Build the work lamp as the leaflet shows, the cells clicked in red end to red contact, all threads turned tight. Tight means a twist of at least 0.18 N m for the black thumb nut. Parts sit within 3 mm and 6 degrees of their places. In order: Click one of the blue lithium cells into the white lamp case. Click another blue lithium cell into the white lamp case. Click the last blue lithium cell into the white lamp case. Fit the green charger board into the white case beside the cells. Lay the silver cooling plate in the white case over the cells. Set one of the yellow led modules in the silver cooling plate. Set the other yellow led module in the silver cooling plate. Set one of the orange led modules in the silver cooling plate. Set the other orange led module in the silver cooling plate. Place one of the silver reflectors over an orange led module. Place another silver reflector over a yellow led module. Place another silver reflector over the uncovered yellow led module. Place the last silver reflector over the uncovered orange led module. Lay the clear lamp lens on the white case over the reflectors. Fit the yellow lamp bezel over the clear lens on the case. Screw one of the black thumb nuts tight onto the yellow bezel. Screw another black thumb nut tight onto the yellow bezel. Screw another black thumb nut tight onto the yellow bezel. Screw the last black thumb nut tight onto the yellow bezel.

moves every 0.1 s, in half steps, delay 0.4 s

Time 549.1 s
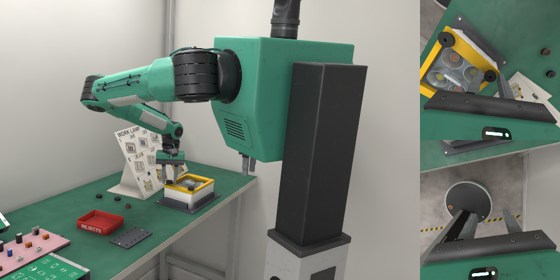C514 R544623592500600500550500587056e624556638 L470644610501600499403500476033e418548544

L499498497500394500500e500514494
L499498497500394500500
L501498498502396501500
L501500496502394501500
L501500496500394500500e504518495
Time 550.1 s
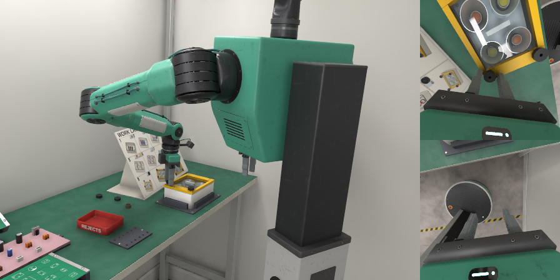C514 R544623592500600500550500587056e624556638 L470644610500600499557499418033e418557539

L501498498500394500500
L499500497500394500500
L499498497500396500500e507520494
L501498496500402500500
L501498498502438501500
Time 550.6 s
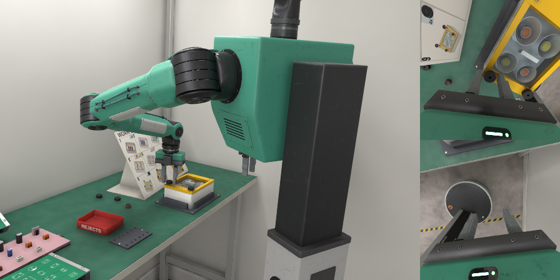C514 R544623592500600500550500587056e624556638 L470644610500600500600500500033e418563537

hold
L499498497500496500500
L501498498
hold
L501498498500508500467
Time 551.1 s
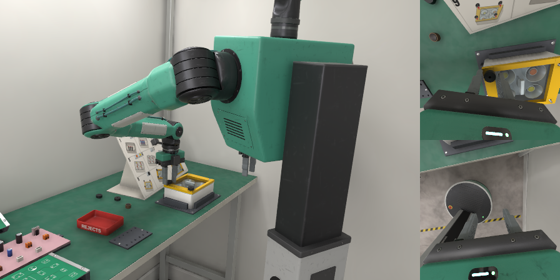C514 R544623592500600500550500587056e624556638 L470644610500600500573500568033e419567535

L501498498500544500500
L501498498500584500500e497478514
L501498498500604500500
L501498498500606500500
L501498498500608500500
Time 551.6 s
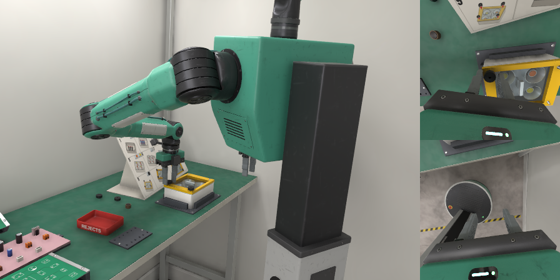C514 R544623592500600500550500587056e624556638 L470644610501600499576500565025e419567535

L501498498500608500500e499476515
L501498498498606499500
L501498498498606499500
L501498498498606499500e501480513
L501498498498608499500
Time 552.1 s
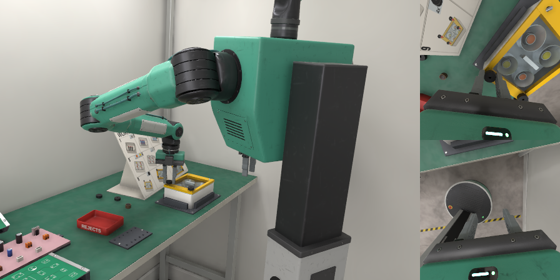C514 R544623592500600500550500587056e624556638 L470644610500600500597500477024e418560538

L501498498498608499500
L501498498498606499500e502480511
L501498498498606499500
L501498498498606499500
L501498498498608499500e504484512
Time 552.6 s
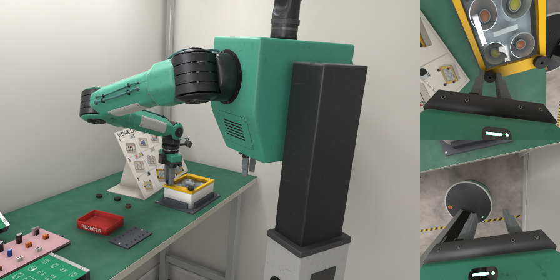C514 R544623592500600500550500587056e624556638 L470644610500600500544500410024e417556540

L501498498497608501500
L501498498497608501500
L501498498500606500500e506486513
L501498498500606500500
L501498498499608502500
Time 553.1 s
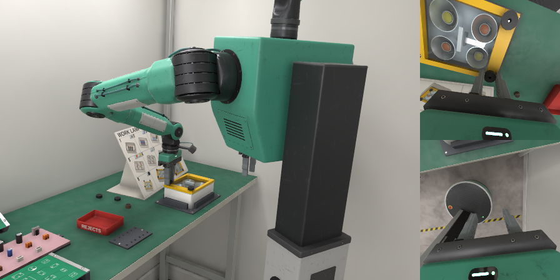C514 R544623592500600500550500587056e624556638 L470644610501600500443500418024e417550543

L501498498499608502500e505486510
L501498498500600500500
L501498498499564502500
hold
L501498498500504500500
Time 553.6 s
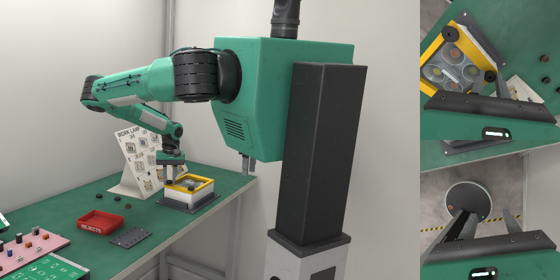C514 R544623592500600500550500587056e624556638 L470644610501600500400501502024e418546545

hold
hold
L501498498500456500510
L501498498500412500500e503512499
L501498498500392500500
L500500496500392500500
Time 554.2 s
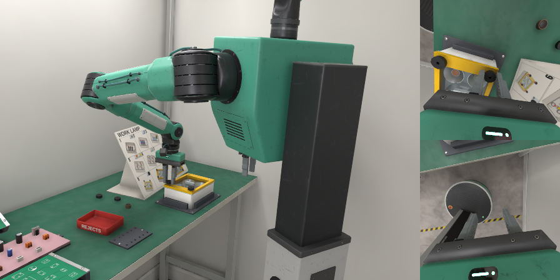C514 R544623592500600500550500587056e624556638 L470644610500600499408501539024e418545545

L500500496500392500500e501516496
L499498497502392501500
L499498497501392503500
L501500498500392500500e503518497
L501498498500392500500
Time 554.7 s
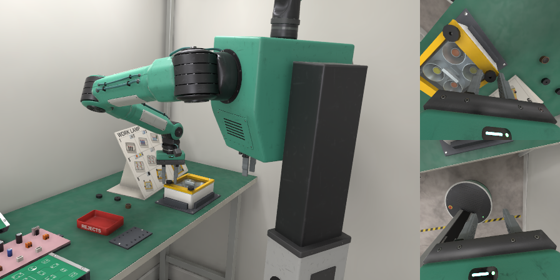C514 R544623592500600500550500587056e624556638 L470644610501600499408500462034e418549544

L499498497502392501500
L500498496502394501500
L501498498500394500500e502516494
L501498498500392500500
L503498499500392500500
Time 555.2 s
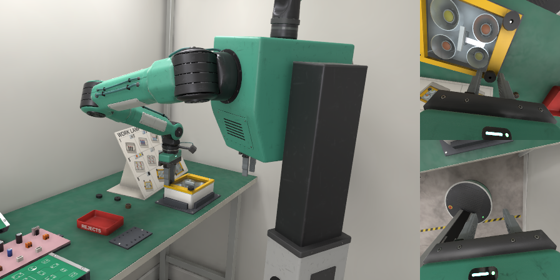C514 R544623592500600500550500587056e624556638 L470644610500600499482499402034e417553541

L501500498500392500500e503520493
L499500497502392501500
L501498498502392501500
L501498496500394500500e505522493
L501498498500392500500
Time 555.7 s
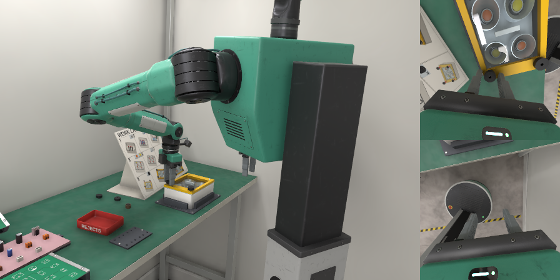C514 R544623592500600500550500587056e624556638 L470644610501600499571499430034e418558539

L501498498500392500500
L499500497500392500500e507522492
L499498497501400503500
L501498498502436501500
hold
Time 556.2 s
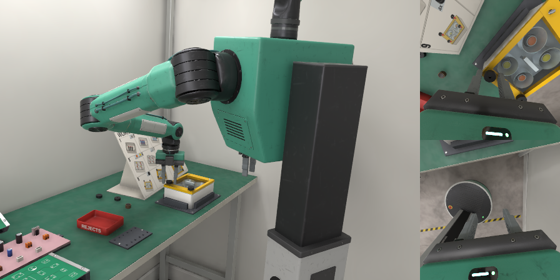C514 R544623592500600500550500587056e624556638 L470644610501600499598500520034e418564536

L499498497500496500500
hold
L501498498
L501498498500508500466
L501498498500544500500
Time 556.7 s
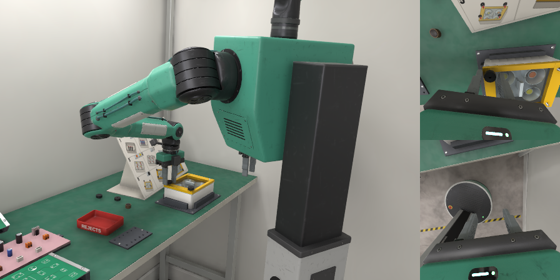C514 R544623592500600500550500587056e624556638 L470644610500600499570500571034e419567535

L501498498500584500500
L501498498500604500500e496474516
L501498498500608500500
L501498498498608499500
L501498498498608499500e499478513
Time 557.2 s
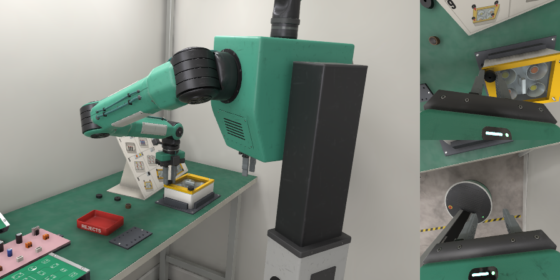C514 R544623592500600500550500587056e624556638 L470644610500600499589500546024e419566536

L501498498498606499500
L501498498498608499500
L501498498498608499500e501478513
L501498498498608499500
L501498498498608499500
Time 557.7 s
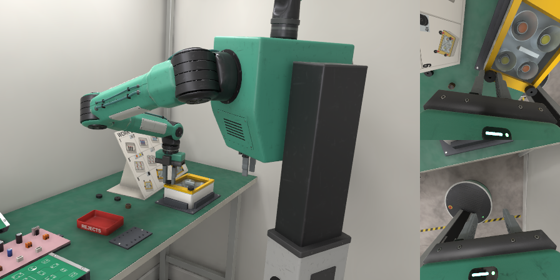C514 R544623592500600500550500587056e624556638 L470644610500600499588500452024e418559539

L501498498498608499500e502482511
L501498498498608499500
L501498496498608499500
L501498496498606499500e502480511
L501498496497608501500
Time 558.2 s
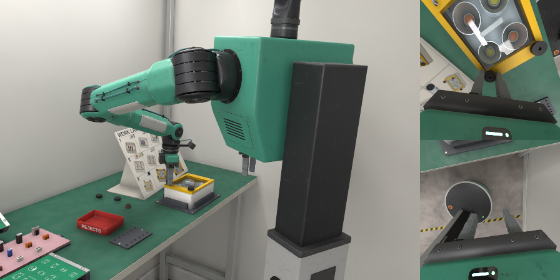C514 R544623592500600500550500587056e624556638 L469644610500600500508500400024e417554541

L501498496497610501500
L501498498497608501500
L501498498497606501500e508488514
L501498498499608502500
L499498497500608500500e506484513
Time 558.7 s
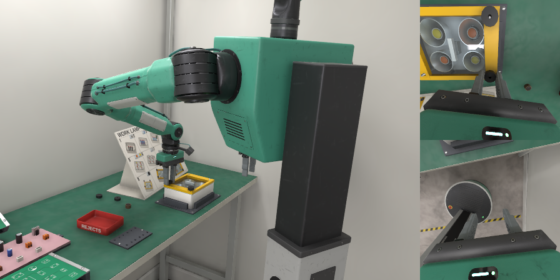C514 R544623592500600500550500587056e624556638 L470645610500600500421500438024e417549543

L499498497500602500500
L499498497499564502500
L499498497499524502500
hold
hold
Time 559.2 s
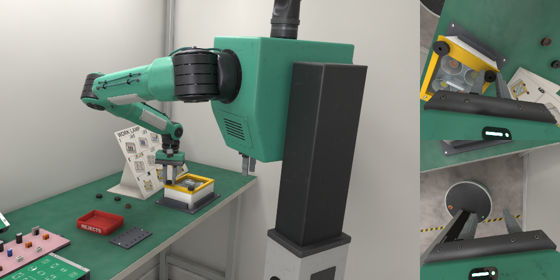C514 R544623592500600500550500587056e624556638 L470645610501600500404501529024e418545545

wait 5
L499498497500456500510
L499498497500412500500
L499498497500392500500e500510496
L499498497500390500500
L501498498501390503500
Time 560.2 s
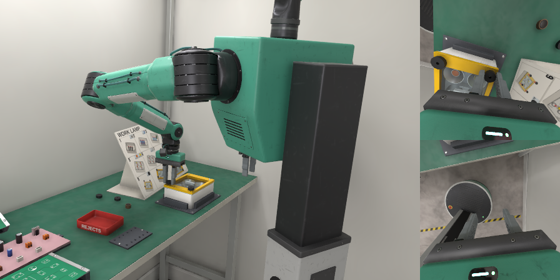C514 R544623592500600500550500587056e624556638 L470645610500600499407501537024e418546545

L501500496499392502500
L501498498502392501500e501516496
L501498498502392501500
L501498498502392501500
L499500497500390500500e502518494
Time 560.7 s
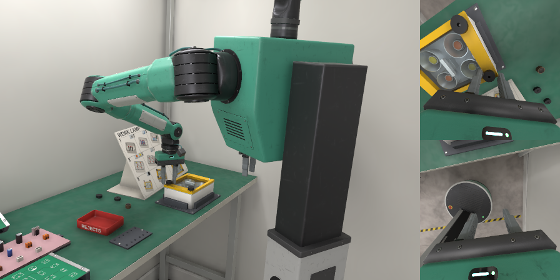C514 R544623592500600500550500587056e624556638 L469644610500600499418500443034e418550543

L499500497500390500500
L501498498500392500500
L501498496502390501500
L501498498502392501500e502516494
L501498498500392500500
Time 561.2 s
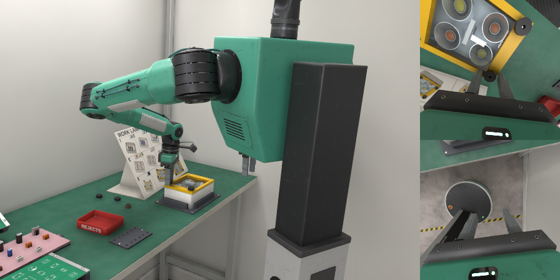C514 R544623592500600500550500587056e624556638 L469645610500600499502499400034e417554541

L501498498500392500500
L501500498502390501500
L501498498502390501500e505520493
L501498498500392500500
L499498497500392500500
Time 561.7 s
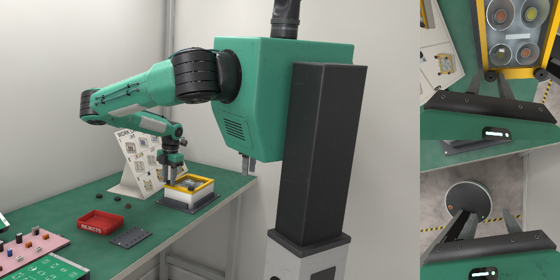C514 R544623592500600500550500587056e624556638 L469644610500600499585499447034e418559538

L500500496502390501500
L501498498502398501500e505520493
L501498498500434500500
hold
hold
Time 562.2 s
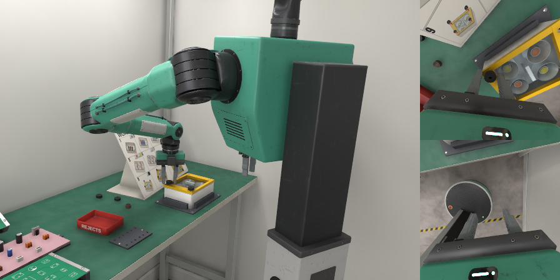C514 R544623592500600500550500587056e624556638 L469644610500600499591500542034e419566535

hold
hold
L501498498500544500466
L501498498500588500500
L501498498500608500500e497474514
L499498497500608500500
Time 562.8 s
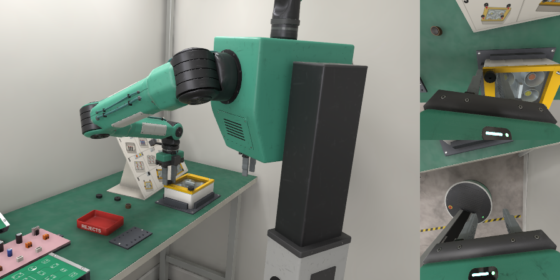C514 R544623592500600500550500587056e624556638 L469644610500600499568500574034e419567535

L499498497500608500500
L499498497500608500500e499478513
L499498497498608499500
L499498497498608499500
L499498497498610499500e500482511
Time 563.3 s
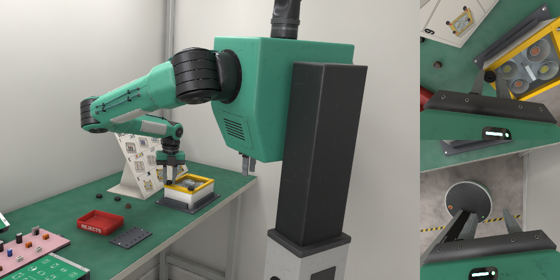C514 R544623592500600500550500587056e624556638 L470645610500600499600500503024e418562537

L499498497498610499500
L499498497498608499500e501478513
L499498497498608499500
L499498497498608499500
L499498497497608501500e504482512
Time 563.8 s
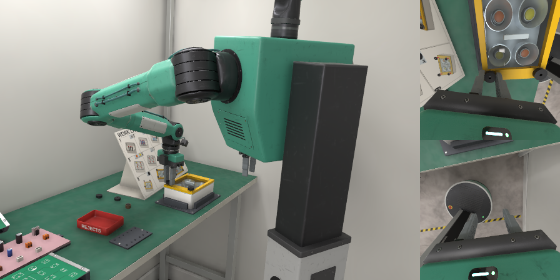C514 R544623592500600500550500587056e624556638 L470645610500600500556500417024e417556540

L499498497499610502500
L499498497499610502500
L499498497497608501500e504482512
L499498497499608502500
L499498497499608502500
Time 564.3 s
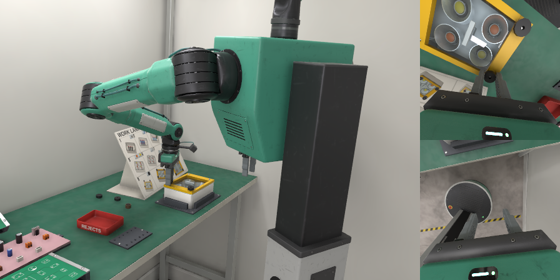C514 R544623592500600500550500587056e624556638 L470645610501600500462500407024e417551542

L499498497499610502500e506484513
L499498497499610502500
L499498497499602502500
L501498498499566502500
hold
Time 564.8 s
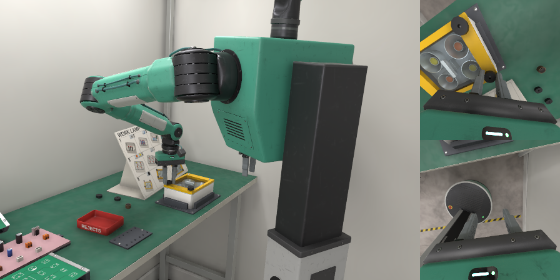C514 R544623592500600500550500587056e624556638 L469645610501600500402501481024e418547544

hold
hold
hold
hold
L503498499
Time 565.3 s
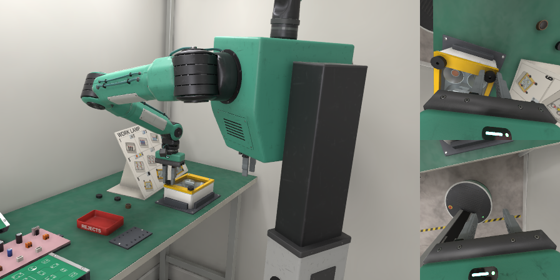C514 R544623592500600500550500587056e624556638 L469645610500600499408501539024e418546545

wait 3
L501498498500456500510e503502503
L501498498502410501509
L501498498501390503500
L501498498500390500500e501516496
L499500497500390500500
L499498497502388501500
L501498498502388501500e500516494
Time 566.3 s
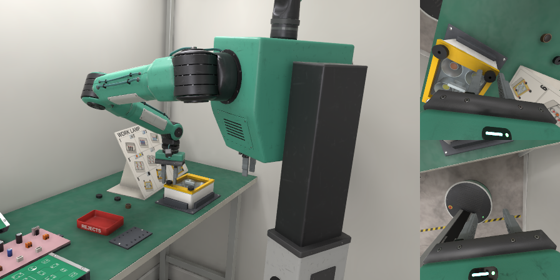C514 R544623592500600500550500587056e624556638 L470645610500600500400500498033e418547545

L501498496500388500500
L501498498500388500500
L499500497500388500500
L499500497500390500500e502516494
L499498497502390501500
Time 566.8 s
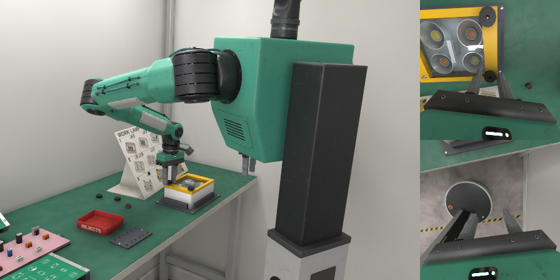C514 R544623592500600500550500587056e624556638 L470645610500600500448500414033e418551543

L501498498501388503500
L501500496500390500500
L501498498500390500500e504520495
L499498497500390500500
L501496498502388501500
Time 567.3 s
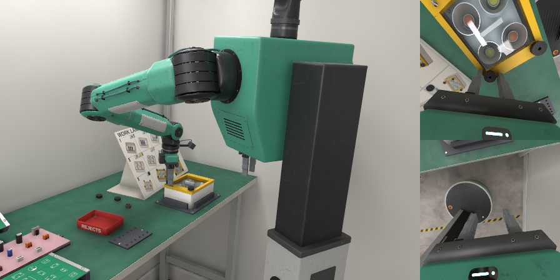C514 R544623592500600500550500587056e624556638 L469645610500600500546500411033e418556540

L501500496502388501500e505524491
L501498498502388501500
L501498498500390500500e507522494
L501500498500388500500
L501500498500396500500
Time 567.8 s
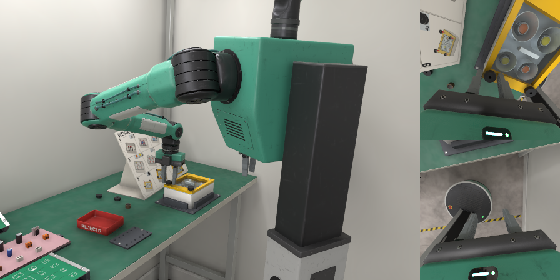C514 R544623592500600500550500587056e624556638 L470645610500600499600500492033e418562537

L499498497502434501500
L499498497502476501500
L501498498500496500500
hold
L501498498500508500467e500492506
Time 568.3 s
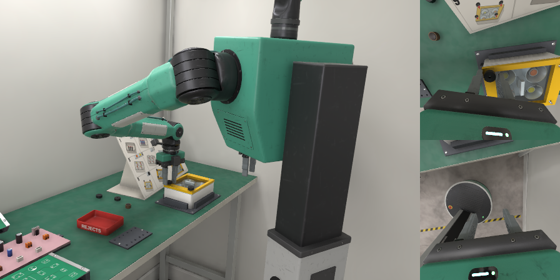C514 R544623592500600500550500587056e624556638 L470645610501600499564500577033e419568535

L501498498500544500500e498482510
L501498498500586500500
L501498498500606500500
L501498498500608500500
L501498498500610500500e497474514
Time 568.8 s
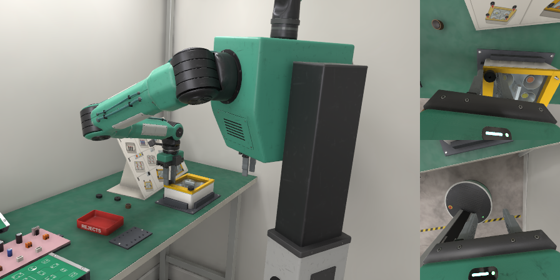C514 R544623592500600500550500587056e624556638 L470645610500600499565500576025e419566535

L501498498498610499500
L501498498498610499500
L501498498498610499500e499478513
L501498498500610500500
L501498498498610499500
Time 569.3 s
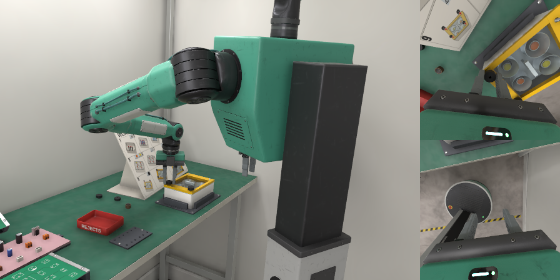C514 R544623592500600500550500587056e624556638 L470645610500600500600500491025e418560538

L503498499498610499500e503480514
L503498497498610499500
L503498497498610499500
L501498496498610499500e502482511
L501498496498610499500
